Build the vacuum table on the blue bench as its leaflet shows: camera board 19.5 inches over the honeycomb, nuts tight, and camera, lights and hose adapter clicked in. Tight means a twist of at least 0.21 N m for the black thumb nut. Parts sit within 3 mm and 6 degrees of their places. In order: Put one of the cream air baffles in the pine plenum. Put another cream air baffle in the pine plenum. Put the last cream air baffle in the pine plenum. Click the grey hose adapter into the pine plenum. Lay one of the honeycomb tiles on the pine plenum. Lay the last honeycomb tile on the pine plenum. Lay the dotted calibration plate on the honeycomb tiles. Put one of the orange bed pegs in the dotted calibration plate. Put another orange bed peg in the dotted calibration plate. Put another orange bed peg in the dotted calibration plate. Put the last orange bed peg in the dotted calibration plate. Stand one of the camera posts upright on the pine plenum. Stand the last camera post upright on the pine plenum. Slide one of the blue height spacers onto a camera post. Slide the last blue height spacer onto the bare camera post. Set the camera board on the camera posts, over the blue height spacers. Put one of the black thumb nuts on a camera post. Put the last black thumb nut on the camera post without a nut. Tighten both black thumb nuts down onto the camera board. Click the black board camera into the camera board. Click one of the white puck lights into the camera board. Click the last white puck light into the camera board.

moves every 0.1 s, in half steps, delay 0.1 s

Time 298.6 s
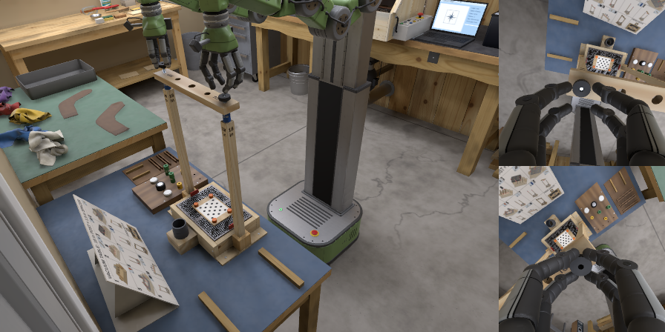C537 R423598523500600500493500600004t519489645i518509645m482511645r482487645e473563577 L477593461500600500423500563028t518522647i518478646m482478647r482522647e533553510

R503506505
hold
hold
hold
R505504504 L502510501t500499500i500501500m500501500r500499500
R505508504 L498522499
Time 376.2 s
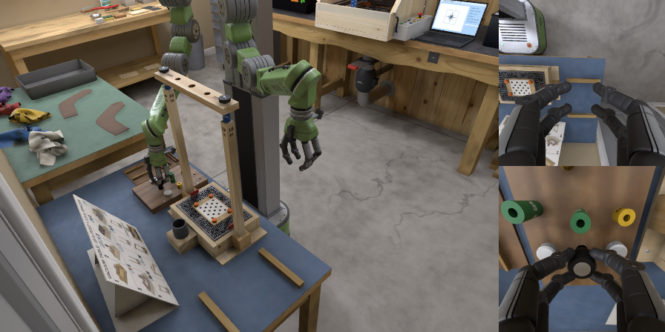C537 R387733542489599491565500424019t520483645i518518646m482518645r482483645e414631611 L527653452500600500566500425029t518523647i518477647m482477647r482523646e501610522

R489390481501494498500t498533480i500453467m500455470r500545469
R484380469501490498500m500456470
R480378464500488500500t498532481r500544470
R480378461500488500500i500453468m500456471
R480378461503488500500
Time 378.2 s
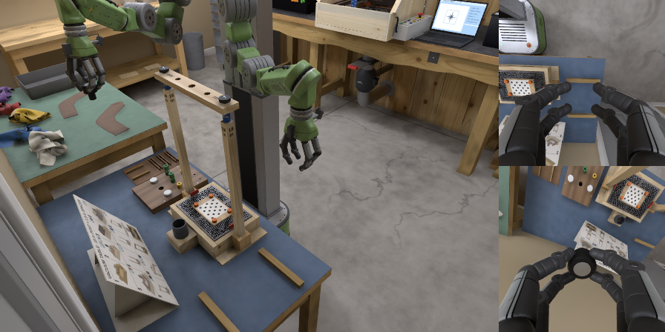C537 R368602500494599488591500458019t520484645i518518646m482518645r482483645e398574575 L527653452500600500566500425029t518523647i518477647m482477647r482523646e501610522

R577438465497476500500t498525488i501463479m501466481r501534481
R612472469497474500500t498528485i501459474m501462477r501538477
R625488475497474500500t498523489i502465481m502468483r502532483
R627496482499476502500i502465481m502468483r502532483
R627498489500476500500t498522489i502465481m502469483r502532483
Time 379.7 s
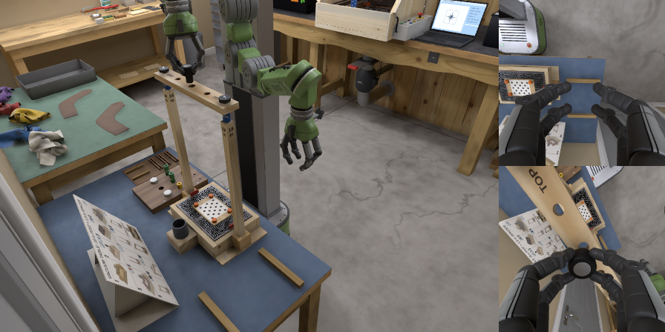C537 R449592491502599486598501518019t520484645i518518646m482518645r482483645e434564568 L527653452500600500566500425029t518523647i518477647m482477647r482523646e501610522

R499500504501500498500i502465482m502469484r502532484
Ri502465482m502469484r502532484
Ri502465481m503468484r503532484
R501500506i503465481m503468484r503532484
R499504507504500498500i503465481m503468483r503532483
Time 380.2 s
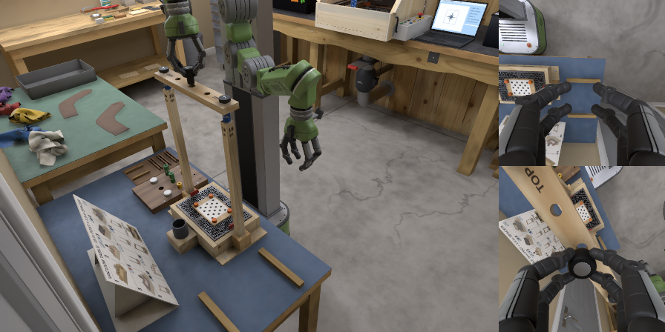C537 R450593492503599487598500519019t520483645i518518646m482518645r482483645e435565568 L527653452500600500566500425029t518523647i518477647m482477647r482523646e501610522

R499506507506500499500i503465481m503468483r503532483
R499504504i503465481m503468483r503532483
R499504504i503465481m503468484r503532484
R501506506i503465480m503468483r503532483
R501508506t497522489i503465480m503468483r503532483
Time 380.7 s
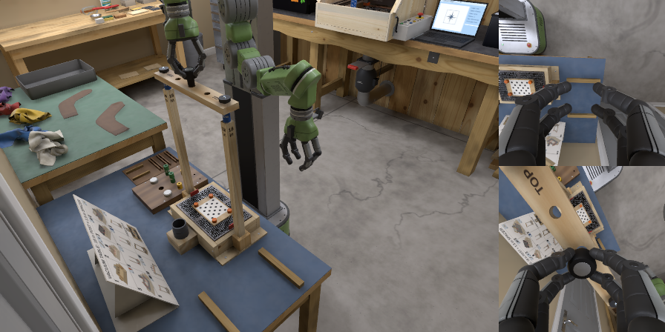C537 R450595492503599489598499519019t520483645i518518646m482518645r482483645e435565568 L527653452500600500566500425029t518523647i518477647m482477647r482523646e501610522

R501508506i503465480m503468483r503532483
R499506504i503465480m503468483r503532483
Rt498523489i503465480m503468483r503532483
Rt498524489i503464480m503467483r503533483
Ri503464480m503467483r503533483
Ri503464480m503467483r503533483
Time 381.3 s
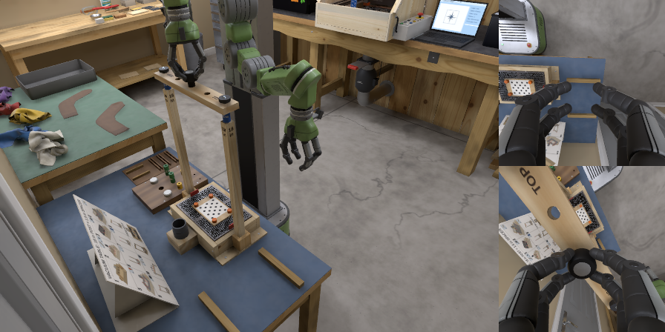C537 R450597492503599489598499519020t519483646i518518646m482518645r482483645e434566568 L527653452500600500566500425029t518523647i518477647m482477647r482523646e501610522

Ri503465481m503468483r503532483
R501498506t498523489i503465481m503468483r503532483
R501498508i503465481m503469484r503532484
R501498508i503466481m503469484r503531484
Ri503466481m503469484r503531484
Ri503466481m503469484r503531484
Ri503466481m503469484r503531484
Ri503466481m503469484r503531484
R501506506i503466481m503469484r503531484
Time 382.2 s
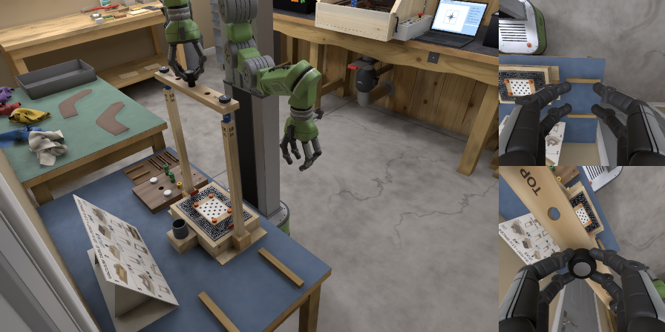C537 R450597492503599489598499519020t519483646i518518646m482518645r482483645e435566569 L527653452500600500566500425029t518523647i518477647m482477647r482523646e501610522

R500516503503500500500i503466481m503469484r503531484
R500520503i503466481m503469484r503531484
R500520503i503466481m503469484r503531484
R500518503i503466481m503469484r503531484
R500516503i503466481m503469484r503531484
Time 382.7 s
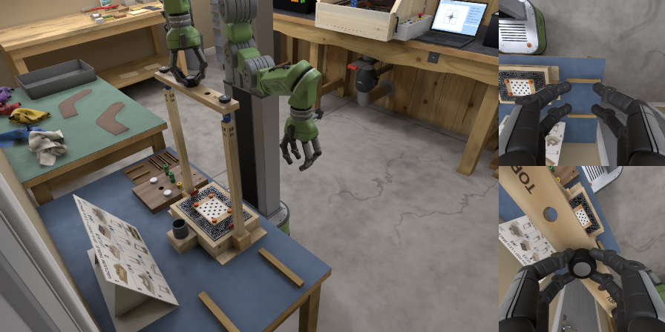C537 R450601492503600491598499519020t519483646i518518646m482518645r482483645e434569568 L527653452500600500566500425029t518523647i518477647m482477647r482523646e501610522

R503518503t498525488i503463479m503466482r503534482
R503524503t498528485i503459475m503462478r503538478
R502526501t498531483i503456471m503459474r503542474
Rt499533481i500455470m500457472r500544471
Ri500454469m500456471r500544470
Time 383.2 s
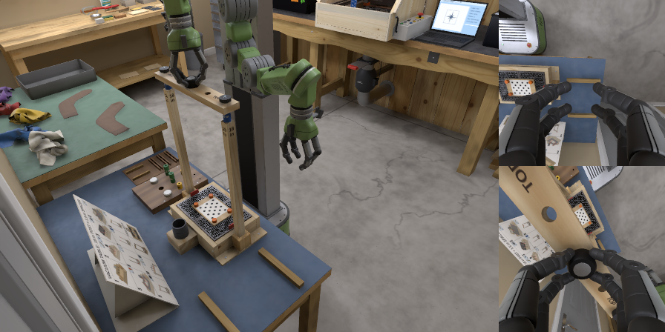C537 R450602492503599489598499519019t519483645i518518646m482518645r482483645e435571568 L527652453500600500566500425029t518523647i518477647m482477647r482523646e501610522

Rt499533481
Ri500454468m500456470r500545469
hold
R502522501
R500514503
R499506504
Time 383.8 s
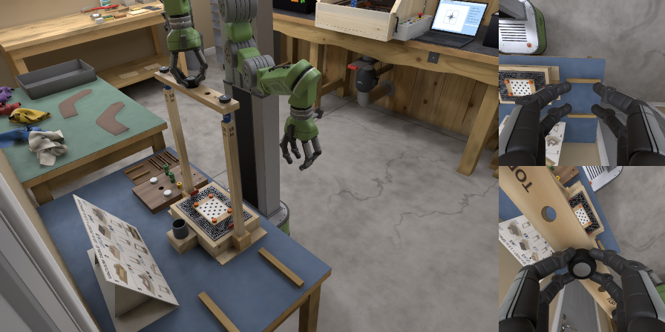C537 R450602492503599490598499519017t521485645i518518645m482517645r482483645e435570568 L527652453500600500566500425029t518523647i518477647m482477647r482523646e501610522

R499498504t498531481i500454469m500457471r500544470
R498492506
R499490507t498530482i500455470m500458472r500543471
hold
hold
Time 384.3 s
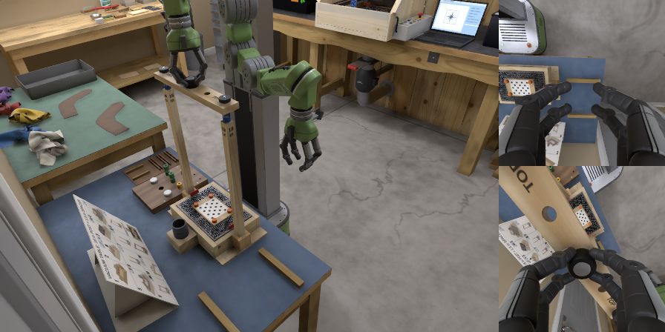C537 R450602492503600491598499519017t521485645i518518646m482517645r482483645e434569568 L527653452500600500566500424029t518523647i518477647m482477647r482523646e501610522

Rt498518492i500472487m500474488r500527488
Rt500502499i500497499m500497499r500503499
Rt500499500i500501500m500501500r500499500
Rt500499500i500501500m500501500r500499500
Rt499499499i500501499m500501499r500499499
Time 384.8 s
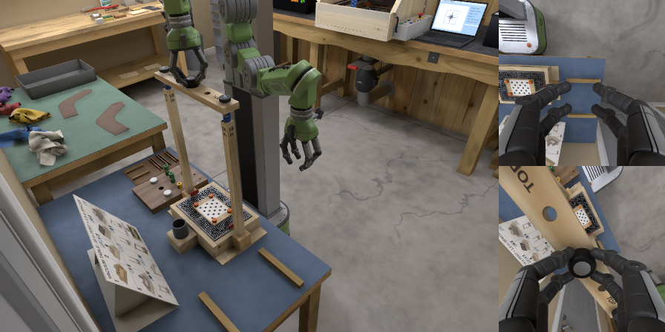C537 R450601492503600491598499519022t521483645i518521647m482520646r482481646e434569569 L527653452500600500566500425029t518523647i518477647m482477647r482523646e501610522

Rt499498499i500501499m500501499r500499499
Rt499491500i500507500m500508500r500493500
Rt498489501i500509500m500510501r500491501
Ri500507500m500509501r500491501
Rt499496501i500503500m500503501r500496501
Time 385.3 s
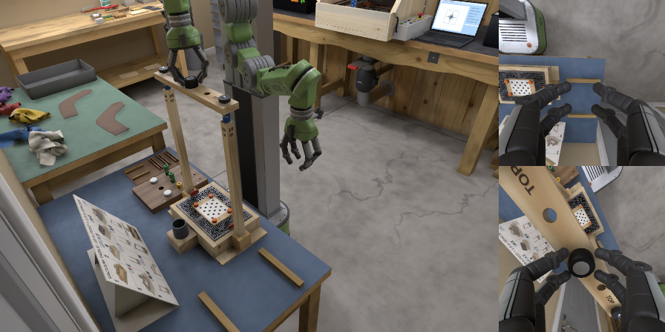C537 R450601492503600491598499519039t520473646i518528646m482528646r482473646e434569568 L527653452500600500566500425029t518523647i518477647m482477647r482523646e501610522

Rr500499500
hold
hold
R501472506t500498500i500502500m500502500r500498500e503484490
R493448505500502500500m500502500e499462492 Le503502497
R459452500500508500500
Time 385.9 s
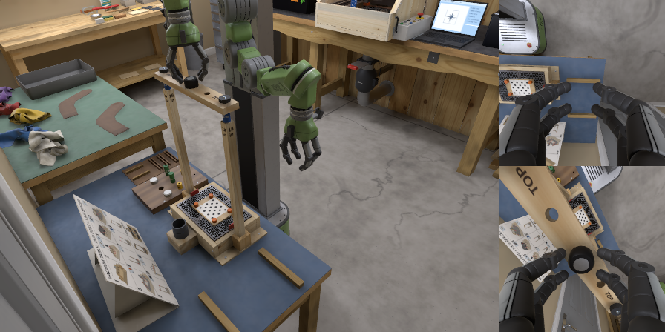C537 R450599492503600491598499519043t519471646i518529646m482529647r482471646e435568568 L527653452500600500566500425029t518523647i518477647m482477647r482523646e501610522

R418470496500516500500e462480490
R387484494500522500500e449496487
R371494494500526500500
R368498499500526500500
R368500504500526500500
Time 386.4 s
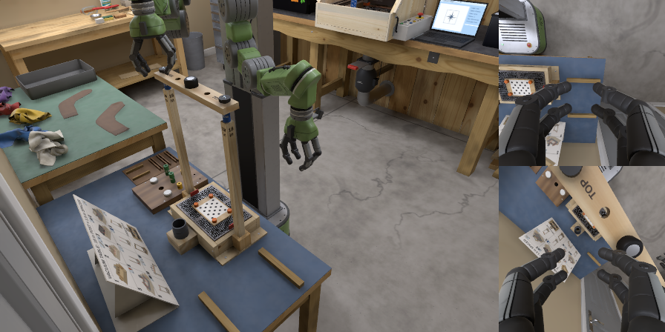C537 R423591490502600491600498500046t519469646i518531646m482531647r482469646e424562566 L527653452500600500566500424029t518523647i518477647m482477647r482523646e501611522

R372498513499526502500
R373498521499526502500
R373498527499526502500
R373502531502526501500
R378514540502526501500e443518513
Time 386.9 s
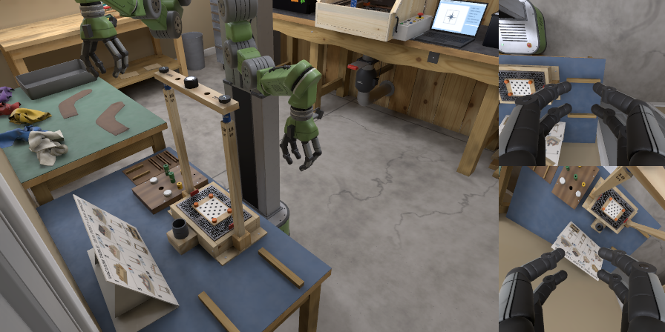C537 R387591494499600490597498476046t519469646i518531646m482531647r482469646e406562568 L527653452500600500566500425029t518523647i518477647m482477647r482523646e501611522

R393534547499522502500 Le498494499
R436570551497514503500
R479602555497506503500
R505620558497500503500e516606557 Le500500497
R513620554
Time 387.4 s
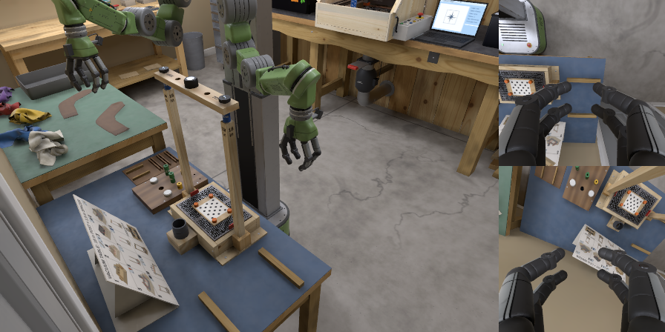C537 R368606505497599489593499462046t519469646i518531646m482531647r482469646e397577576 L527653452500600500566500425029t518523647i518477647m482477647r482523646e501610522

R511622553499498502500
R508624550497498500500e521590560 Le500498497
R508624550
R507622552499498502500
R509622553497498503500
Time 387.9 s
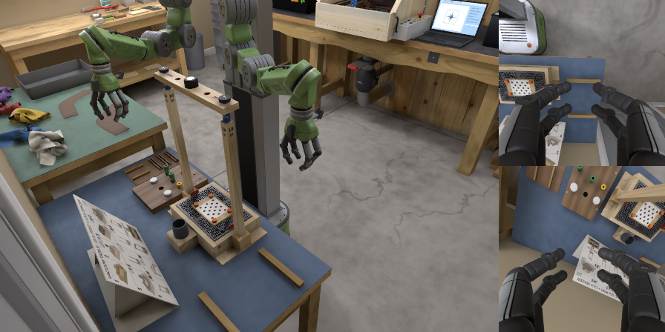C537 R371643520496599486593499464046t519469646i518531646m482531647r482469646e403603594 L527653452500600500566500425029t518523647i518477647m482477647r482523646e501609522

R511622553
R511622553497500500500
R510622552496498502500
R510622552496498502500
R508620550
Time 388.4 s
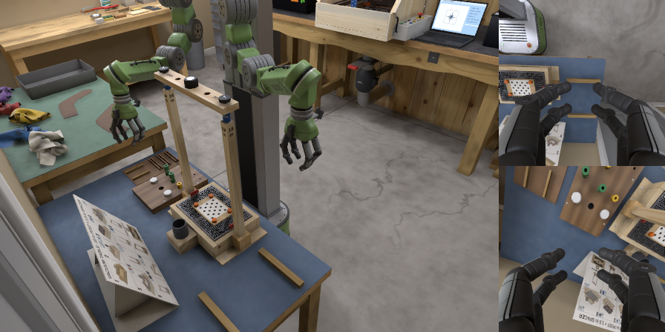C537 R373677533494599484594500465046t519469646i518531646m482531647r482469646e410624611 L527653452500600500566500425029t518523647i518477647m482477647r482523646e501609522

R507622552496498502500
R510622552
R510620549496500502500
R509616543496500502500
R506608533
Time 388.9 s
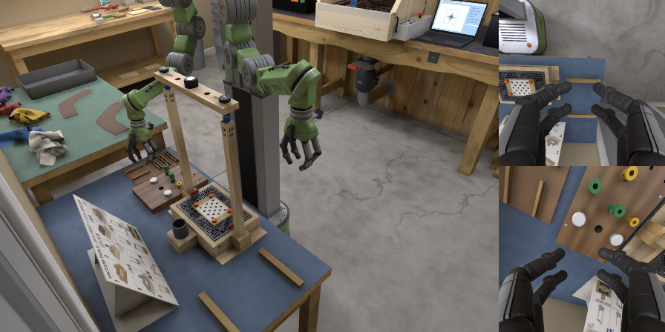C537 R376711546494598482594500466046t519469646i518531646m482531647r482469646e416636624 L527653452500600500566500425029t518523647i518477647m482477647r482523646e501609522

R503592518
R501568508
R500546503
R502522501
hold
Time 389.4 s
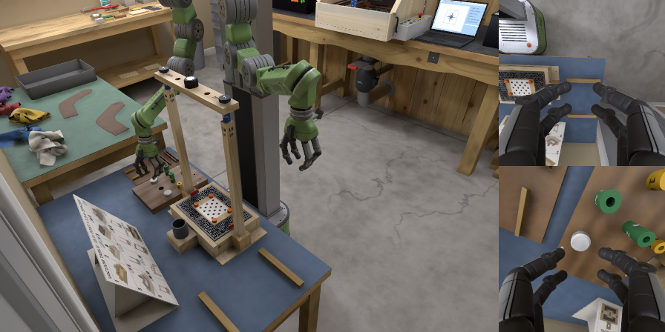C537 R376731550493598481594500466046t519469646i518531646m482531647r482469646e416641624 L527653452500600500566500425029t518523647i518477647m482477647r482523646e501609522

hold
hold
R499500502
hold
R497510500
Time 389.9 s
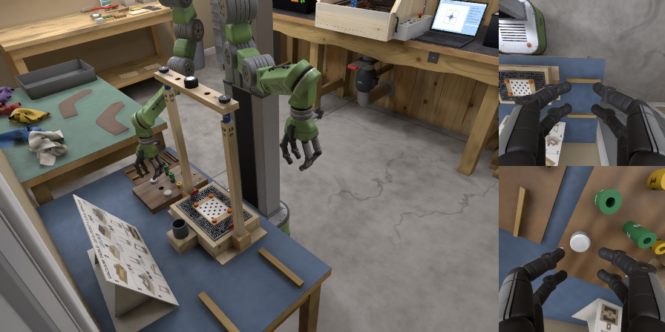C537 R376731550493598481594500466046t519469646i518531646m482531647r482469646e416641624 L527653452500600500566500425029t518523647i518477647m482477647r482523646e501609522

R496528499
R496538499
R497536503
R500524503
R500510503
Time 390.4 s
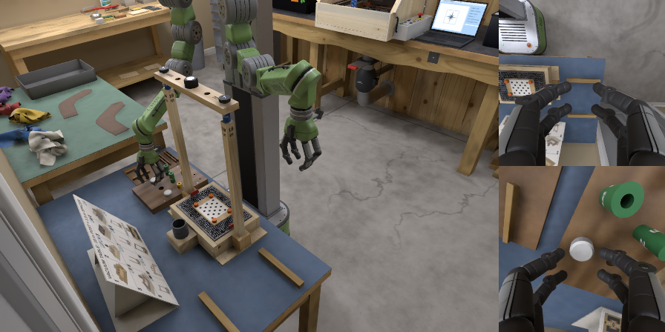C537 R375739550494598481594500466046t519469646i518531646m482531647r482469646e414642621 L527653452500600500566500425029t518523647i518477647m482477647r482523646e501609522

hold
hold
hold
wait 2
R500500497
hold
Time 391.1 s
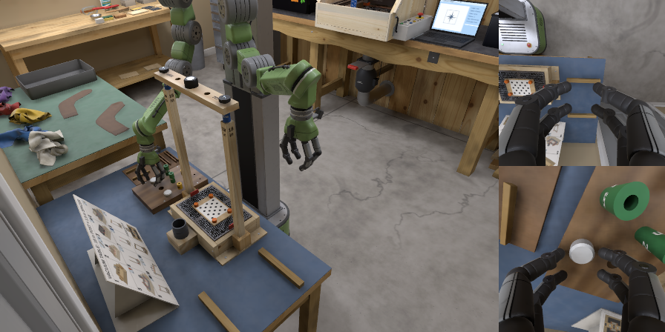C537 R376740550493598481594500466046t519469646i518531646m482531647r482469646e413642621 L527653452500600500566500425029t518523647i518477647m482477647r482523646e501609522

hold
hold
Rt500505500i500495500m500494500r500505500
Rt500511500i500490500m500489500r500511500
Rt500511500i500489500m500488500r500512500
Rm500493500r500507500
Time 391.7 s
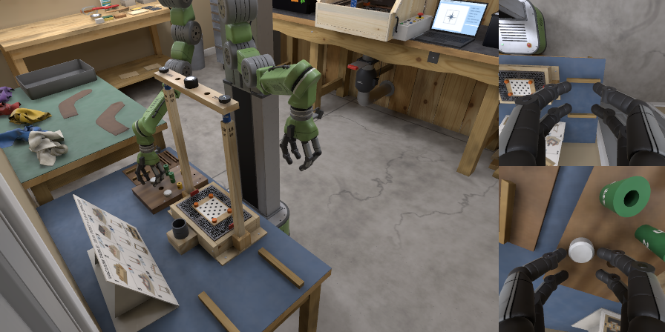C537 R375740549493598481594500466038t519473646i518527646m482527647r482473647e413642620 L527653452500600500566500425029t518523647i518477647m482477647r482523646e501609522

Rt499510497i500484495m500485495r500514495
Rt499525488i500463482m500467482r500533482
Rt500538477i500448464m500454465r500546466
Rm500465473r500535474
R500486503t500538478i500447464m500467477r500532477
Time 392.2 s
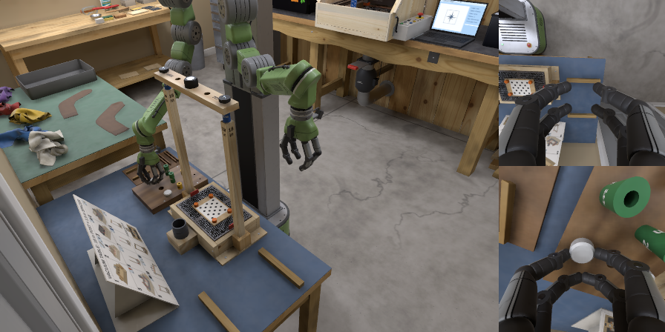C537 R375740549493598481594500466029t518479646i518524646m482505639r482495639e413642620 L527653452500600500566500425029t518523647i518477647m482477647r482523646e501609522

R500466503m500468478r500532478
R502444501i500446463m500467477r500533477
R500424500
R496406489t500536480i500448466m500469477r500531478
R492392468t501535481i500449468m500470478r500530479
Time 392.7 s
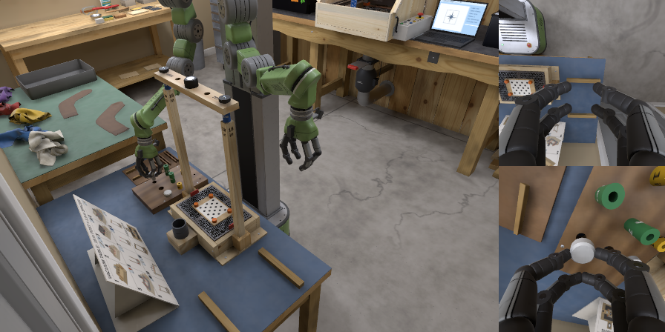C537 R375729549493598481594500466028t518480645i518524646m482504640r482495640e415640624 L527653452500600500566500425029t518523647i518477647m482477647r482523646e501609522

R488386452500500500500t501534482i500450469m500471479r500529480
R484384443i500450470m500471480
R482384439t500533483i500451471m500472481r500528481
R485384439501502498500
R485384439
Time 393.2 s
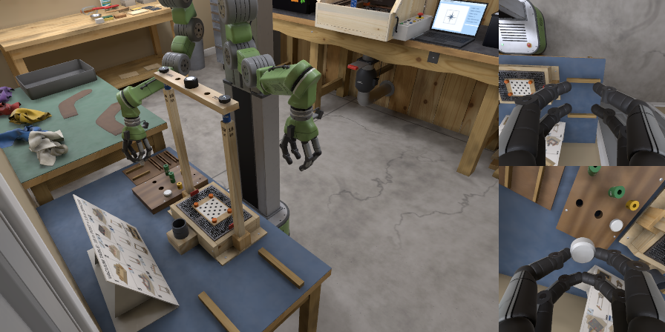C537 R373701538493598480594500466028t519480645i518524646m482504640r482495640e412633617 L527653452500600500566500425029t518523647i518477647m482477647r482523646e501609522

R484384441500502500500t499532483i500452471m500473481r500527482
R485384442t499532484i500452472m500473482
R486384440
R485386442
R485386442500502500500
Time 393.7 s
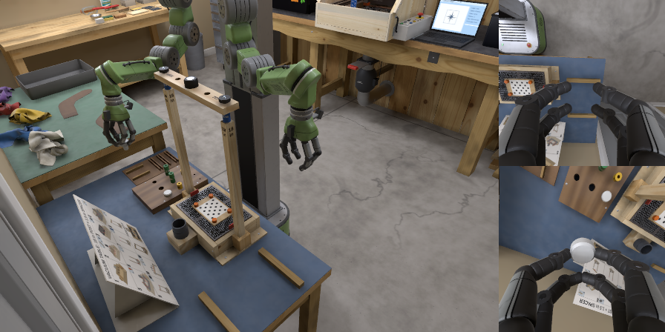C537 R369670521492598480594500465028t518480646i518524646m482505641r482495640e405619600 L527653452500600500566500425029t518523647i518477647m482477647r482523646e501609522

R485384442
R485384442i499453472m500474482r500526483e475422432
R487386443498502499500e474420430
R487386443
R485386445
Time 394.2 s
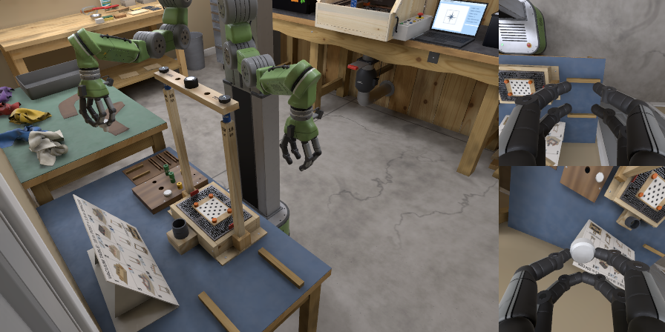C537 R364636502492598481593500463028t518480646i518524646m482505641r482495640e398598582 L527653452500600500566500425029t518523647i518477647m482477647r482523646e501609522

R484384443
R487384443
R487388446499502502500e481400441
R501396447497500500500e489412443 Le500500497
R534408445497494500500
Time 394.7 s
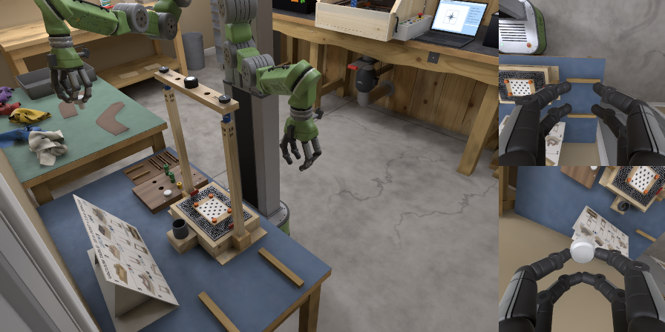C537 R360606486493598482593500462028t518480646i518524646m482505641r482495640e392570565 L527653452500600500566500425029t518523647i518477647m482477647r482523646e501609522

R571430447496486502500
R602462456496482502500t500531485i499453473m500474483
R622488467497480500500
R628498475499478502500e561506485
R626498481499476502500e560506486
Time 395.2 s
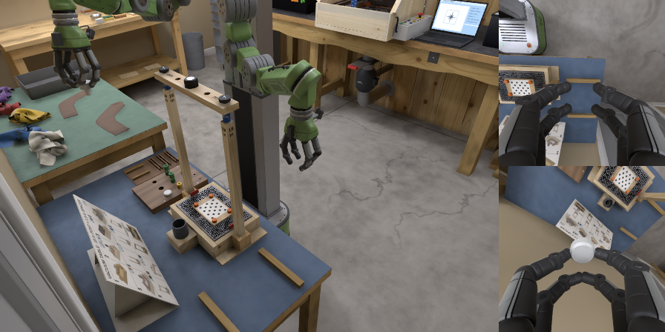C537 R381591472495598480597500474028t518479646i518524646m482505641r482495640e402553557 L527653452500600500566500425029t518523647i518477647m482477647r482523646e501609522

R625498485498476499500i499454473e560502489
R626498491498478499500i499454473r500525484e560500492
R628500497500478500500i499454473m500475483e562500496
R628500503501478498500i499454473e561498498
R629498509500478497500i498454473e560498499
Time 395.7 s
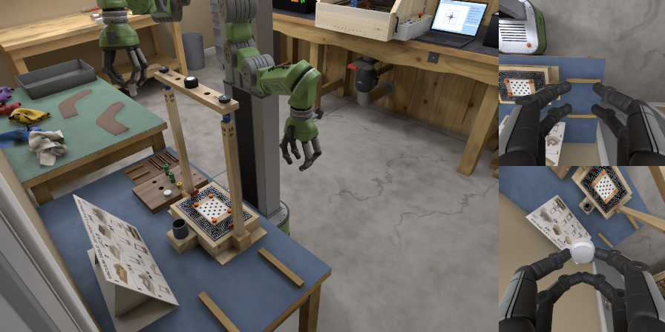C537 R415591467498598479600501496028t518479646i518524646m482505641r482495641e419554554 L527653452500600500566500424029t518523647i518477647m482477647r482523646e501609523

R628498513498478499500i498454473e560500502
R626498519500478500500i498454473e560498505
R621498522500478500500i498454473e559494504
R606498521500482500500i498454473
R583502518498486499500i498454473
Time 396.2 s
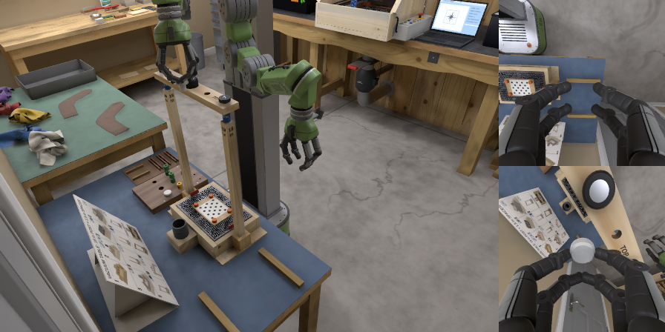C537 R451591469503598479599501517028t518479646i518524646m482505641r482495641e436554555 L527653452500600500566500425029t518523647i518477647m482477647r482523646e501609523

R550510514500490497500i498454473
R524516512501494498500i498454473
R509510508i498453473
R501502506i498453473
Ri498454473
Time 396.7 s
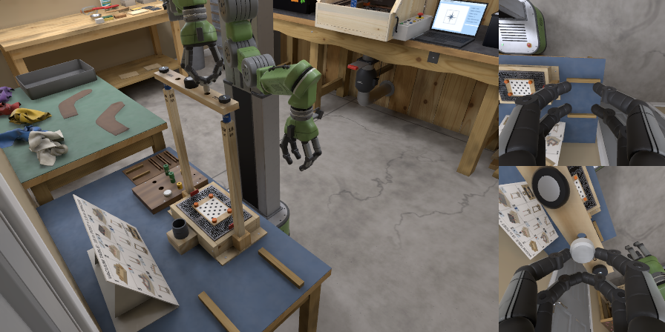C537 R464594471505598480597500525028t518479646i518524646m482505641r482495641e442555556 L527653452500600500566500425029t518523647i518477647m482477647r482523646e501609523

Ri498454473
Ri498454473
Ri498454473
R498498509i498453473
R498498512i498453473
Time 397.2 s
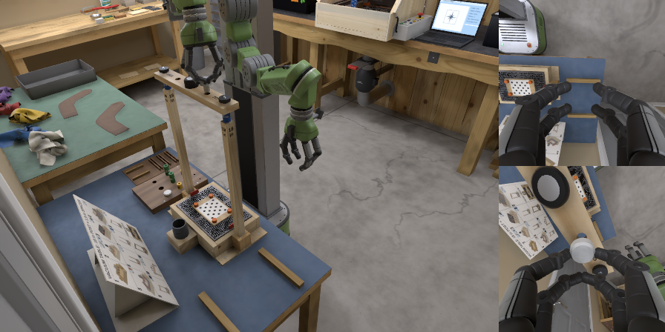C537 R464594471505598480597500525028t518479646i518524646m482505641r482495641e442555556 L527653452500600500566500425029t518523647i518477647m482477647r482523646e501609523

Ri498454473
Ri498454473
Ri497454473
Ri497453473
R499500507i497453472
R499504507i497454473
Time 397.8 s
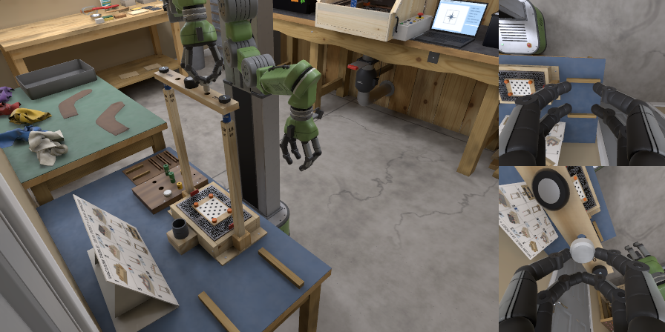C537 R464594472505598480597500525028t518479646i518524646m482505641r482495641e442556556 L527653452500600500566500425029t518523647i518477647m482477647r482523646e501609523

R497506507t501531485i497454473
R497506507i497454473
R499504507500500497500i497453472
R501506506i497453472
R501508506500500500500i497453473
